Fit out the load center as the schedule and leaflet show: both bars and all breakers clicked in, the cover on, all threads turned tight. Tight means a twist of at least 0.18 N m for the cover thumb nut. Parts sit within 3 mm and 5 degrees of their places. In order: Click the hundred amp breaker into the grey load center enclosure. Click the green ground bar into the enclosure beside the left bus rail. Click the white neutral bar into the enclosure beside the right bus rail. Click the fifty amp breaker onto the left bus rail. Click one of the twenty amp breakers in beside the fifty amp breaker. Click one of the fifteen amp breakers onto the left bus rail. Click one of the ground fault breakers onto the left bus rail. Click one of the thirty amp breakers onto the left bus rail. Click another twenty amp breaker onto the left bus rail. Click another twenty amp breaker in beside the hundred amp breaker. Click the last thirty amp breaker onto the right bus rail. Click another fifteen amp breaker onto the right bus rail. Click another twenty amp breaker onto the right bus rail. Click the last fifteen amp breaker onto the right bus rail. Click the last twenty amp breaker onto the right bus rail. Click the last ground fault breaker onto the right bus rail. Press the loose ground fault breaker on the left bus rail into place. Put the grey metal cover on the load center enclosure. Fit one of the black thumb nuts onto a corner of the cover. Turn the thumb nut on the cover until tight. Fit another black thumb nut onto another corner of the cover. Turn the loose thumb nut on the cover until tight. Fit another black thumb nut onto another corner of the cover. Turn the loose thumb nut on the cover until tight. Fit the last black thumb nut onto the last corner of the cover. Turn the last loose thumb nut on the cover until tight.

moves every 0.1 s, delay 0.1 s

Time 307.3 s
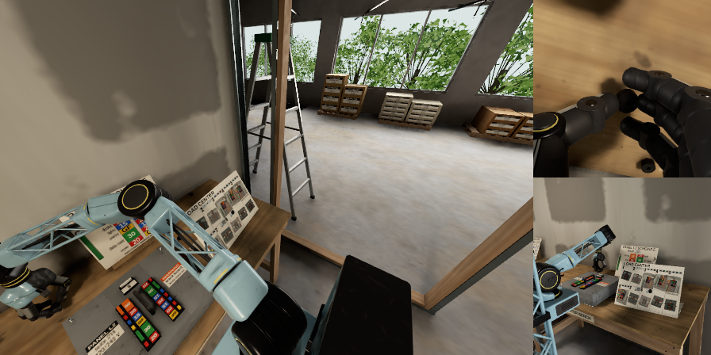C533 R301689324499600500470500405018t500484673i530509674m500526679r470509674e408591360

R551465471500473499500t500510497i500501501m500478493r500501501e530466515
R553470469500471499500t500509498i500502501m500480494e529472514
R554472468500469499500t500508498m500483495r500502501e528475512
R555474468500468498500t500507498i500503501m500484495r500502501e526479512
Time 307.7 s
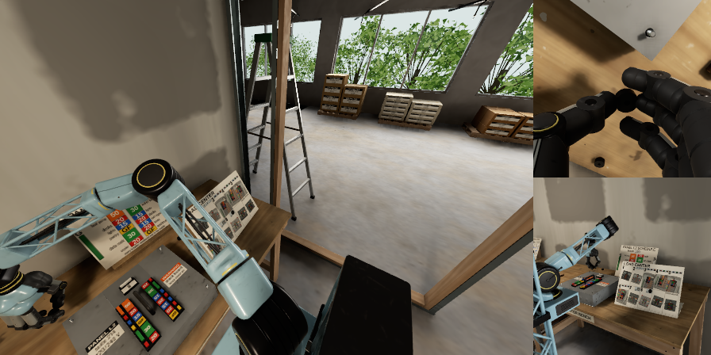C533 R320674313498600501506501400018t500483674i530509675m500524679r470509675e420577367

R556477467499467498500t500505498i500504501m500486495r500503501e524482511
R557481466499466498500t500503499i500504501m500487496r500504501e522486511
R558485467500465498500t500502499i500504501m500488496r500504501e520490510
R558489466500465498500m500488496e516494509
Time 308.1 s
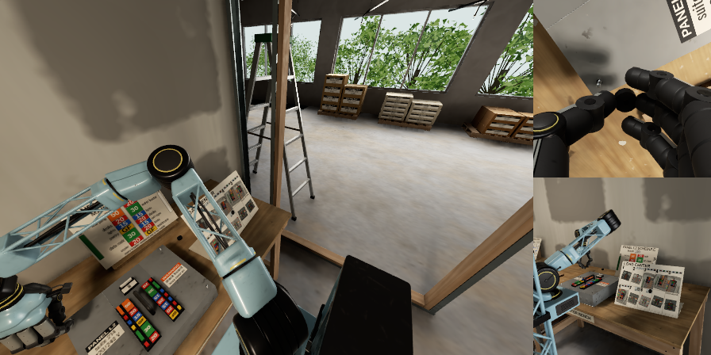C533 R343664300498600500550501413019t500481675i530512676m500524679r470512676e431568371

R558494465500466498500t500505499i500501501m500487496e513497509
R559498465499467499500t500508497i500499500m500486496r500499500e509499507
R559502465499468499500t500511496i500497499m500486495r500498499e505502506
R559505465500470498500t500511496i500498499e500504503
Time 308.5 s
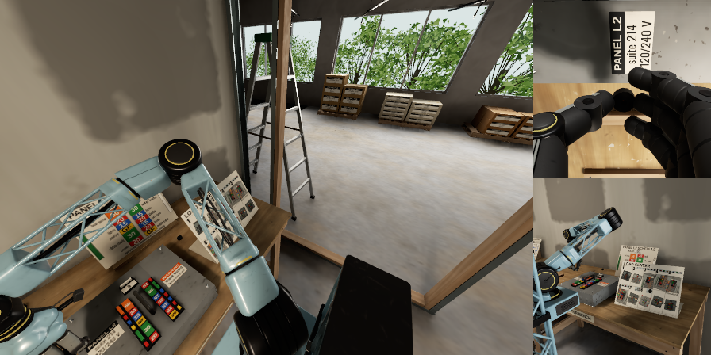C533 R367661286498600501584502446019t500479676i530514677m500522679r470514676e437565374

R559507465500472498500t500510497r500499500e495505499
R558509466500474498500t500509497e492504497
R554511468499478499500t500508497e489504494
R539518477499484499500m500488496e486508494
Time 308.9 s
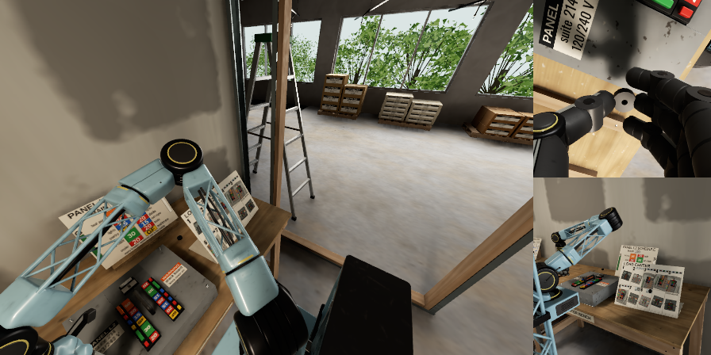C533 R391664272499600501599502484019t500480676i530512676m500522679r470513676e436566374

R521522487499491499500t500507497i500501500e486511496
R508516495499496498500t500506498
Ri500501501r500501500
Rm500487496
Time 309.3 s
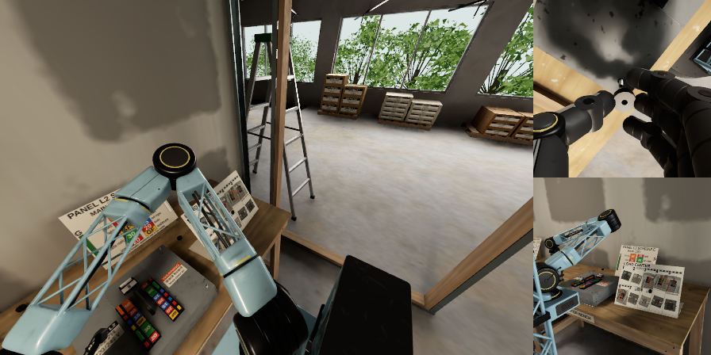C533 R402671265499600501600501499019t500480676i530513676m500522679r470513676e431568372

R500500500t500507498
hold
hold
hold
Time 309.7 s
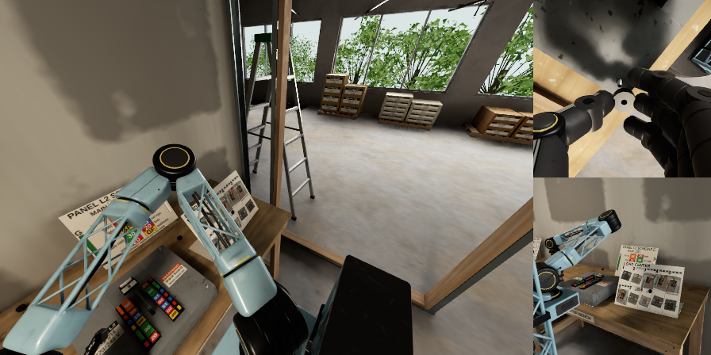C533 R402671265500600500600500500019t500480676i530514677m500522679r470513676e431569372

R500501500t500506498m500488496
hold
hold
hold
